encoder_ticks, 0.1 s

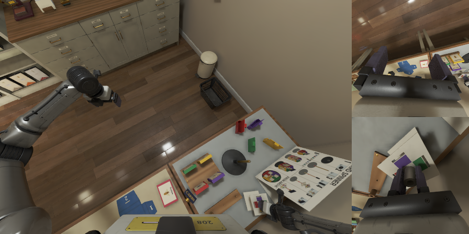R joints -22 76 -72 97 -13 -20 118, -11 -509 117, 0 0 -100, -34 -94 0, 24. L joints 52 55 -56 106 70 -97 43, 494 325 443, 0 0 -100, 0 -100 0, 94. Torso joints 672. Base. Camera 215 0 985, 35 0 -94, 0 -100 0
1802,2914,1228,3151,1902,1816,3390,24,2637,2672,1413,3250,2847,946,2539,94,672,0,0,2048

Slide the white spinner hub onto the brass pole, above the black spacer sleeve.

1793,2973,1237,3233,1926,1790,3405,0,2637,2671,1413,3250,2846,946,2539,94,672,0,0,2048
